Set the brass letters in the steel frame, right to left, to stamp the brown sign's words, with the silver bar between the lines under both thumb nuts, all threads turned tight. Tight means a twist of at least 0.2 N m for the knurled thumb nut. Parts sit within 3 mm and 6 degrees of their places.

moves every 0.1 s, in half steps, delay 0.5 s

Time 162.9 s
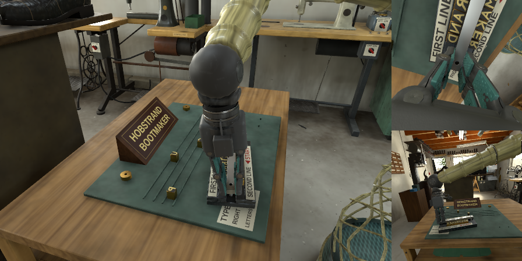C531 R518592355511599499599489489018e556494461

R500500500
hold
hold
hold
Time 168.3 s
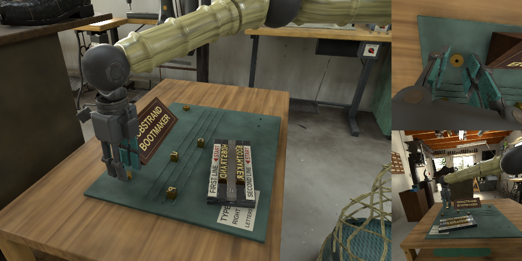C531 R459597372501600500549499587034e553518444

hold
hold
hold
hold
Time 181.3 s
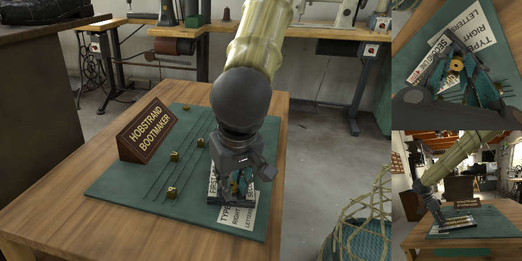C531 R519594355505596529401509486024e563474429

R500498500499456487510e491514516
R502496501497414474500
R500498500496398468500e482534536
R500500500496396468500
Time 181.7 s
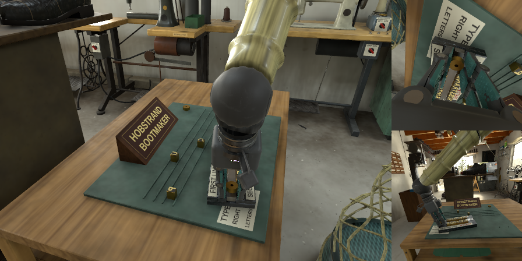C531 R519594355504596529401500513024e565472426

R500502500496396468500e483538531
R499500502496398470500e483538531
R500500500496398470500
R500500500496396468500e488532522
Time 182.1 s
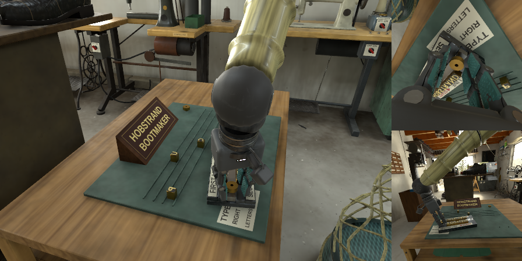C531 R519593355504596529408515464034e562476431

R500500500496396468500e488536522
R500500500496400470500e490530520
R500500500498402470500e492528514
R500498500498402470500
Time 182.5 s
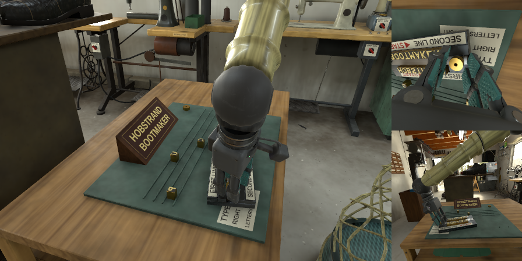C531 R519594355504596529465528411034e559483437

R500502500496402470500e494526515
R500500500496400470500e493528517
R500500500496400470500
R502500499498400470500e495522509
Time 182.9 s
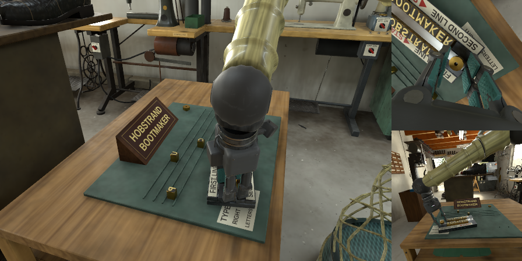C531 R519593355504596529542525413034e557490441

R501500498498402470500
R500502500496402470500e495526511
R500500500496402470500
R502500501496400470500e497520512
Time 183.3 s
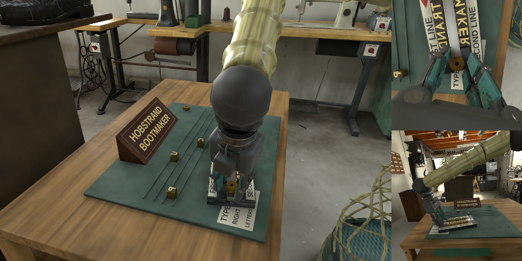C531 R519594355504596529593506465034e556495444

R502498501496402470500
R500500500496402470500e497520510
R500500500496402470500
R500502500496402470500e497518503
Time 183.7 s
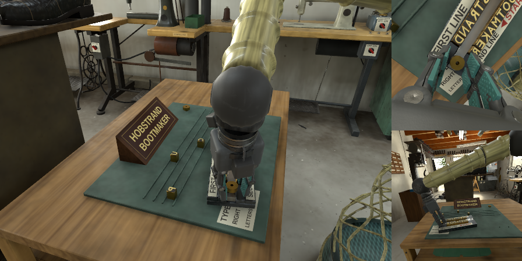C531 R519594355504596529592485537034e555500446

R500500500496400470500e498518508
R502500501496400470500e498518508
R500500500497402472500e498516506
R500500500497402472500
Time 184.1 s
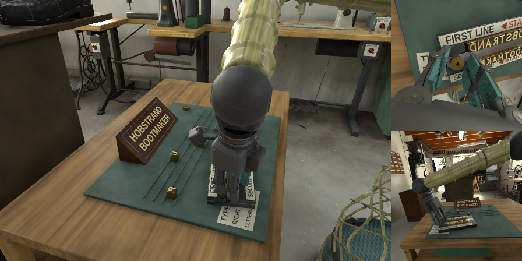C531 R519594355504596529538472588034e554504447

R500500500496402470500e499510504
R500498500496422476500
R500500500499462487500
R500500500501512502488e500504500
